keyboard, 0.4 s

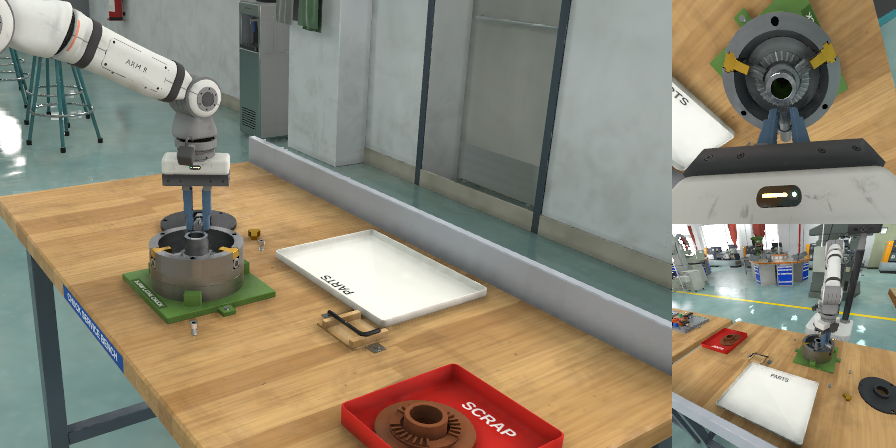R -224 470 1251, 0 100 0, -100 0 -8, 17. Camera 580, 1 35 94, 100 -4 0

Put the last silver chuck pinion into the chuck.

> d1 f12 x17
